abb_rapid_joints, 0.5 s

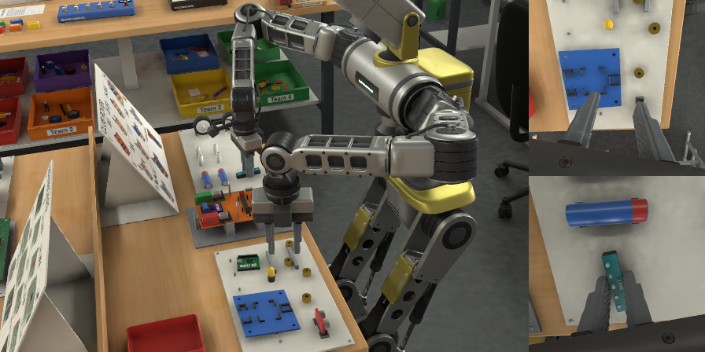R joints 104 50 -122 123 -94 67 67, 355 -197 15, 0 0 -100, 7 -100 0, 16. L joints 123 60 -122 101 -75 85 -74, 436 317 151, 0 0 -100, -94 34 0, 38. Torso joints 400. Base. Camera 769 1293 948, -25 -81 -53, -95 32 -5
T_ROB_R: MoveAbsJ [103.9,50.4,-122.0,122.9,-94.1,67.5,66.6], vmax, fine, tool0;
T_ROB_R: g_MoveTo 15.6;
T_ROB_L: MoveAbsJ [123.4,59.8,-121.7,101.2,-74.5,85.0,-73.8], vmax, fine, tool0;
T_ROB_L: g_MoveTo 37.9;
Set_torso [399.7];
Set_base [0.0,0.0,0.0];

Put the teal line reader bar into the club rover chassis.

T_ROB_R: MoveAbsJ [106.1,51.1,-120.5,123.7,-91.3,69.8,66.0], vmax, fine, tool0;
T_ROB_R: g_MoveTo 0.1;
Set_base [0.1,0.0,0.0];
